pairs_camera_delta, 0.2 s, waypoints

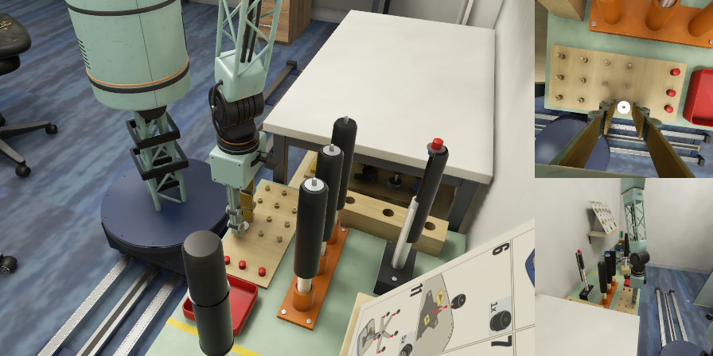R -62 106 1037, 0 76 65, -39 60 -70, 42. Base. Camera 799, 0 -76 -65

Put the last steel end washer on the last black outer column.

position x=+0 y=+0 z=+0 rotation rx=+0.0 ry=+0.2 rz=+0.0 grip=-18 | base forward=+0 left=+0 turn_left=+0.0
